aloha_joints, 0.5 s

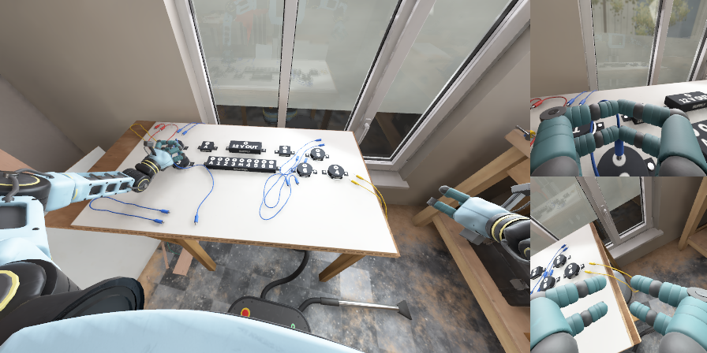R joints 114 113 -122 135 -131 45 -30, 460 -394 189, 78 0 -62, -24 -92 -30, 25, tips 19 -21 109, 19 21 109, -19 21 109, -19 -21 109. L joints 73 68 -122 67 -95 -45 -75, 617 492 105, 99 -16 -5, -16 -99 0, 0, tips 19 3 108, 19 -6 106, -19 -6 108, -19 6 108. Torso joints 695. Base. Head 12 50. Camera 127 16 590, 62 13 -77, 21 -98 0
[1.275, 1.178, -2.136, 1.168, -1.661, -0.791, -1.318, 0.00, 0.019, 0.003, 0.108, 0.019, -0.006, 0.106, -0.019, -0.006, 0.108, -0.019, 0.006, 0.108, 1.990, 1.973, -2.130, 2.362, -2.293, 0.778, -0.529, 0.23, 0.019, -0.021, 0.109, 0.019, 0.021, 0.109, -0.019, 0.021, 0.109, -0.019, -0.021, 0.109, 0.695, 0.000, 0.000, 0.000, 0.208, 0.881]

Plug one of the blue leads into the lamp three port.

[1.237, 1.130, -2.133, 1.104, -1.646, -0.814, -1.301, 0.00, 0.019, -0.009, 0.098, 0.019, 0.011, 0.092, -0.019, 0.011, 0.091, -0.019, -0.011, 0.091, 1.990, 1.972, -2.130, 2.362, -2.294, 0.778, -0.528, 0.22, 0.019, -0.021, 0.109, 0.019, 0.020, 0.109, -0.019, 0.021, 0.109, -0.019, -0.021, 0.109, 0.695, 0.000, 0.000, 0.000, 0.208, 0.881]
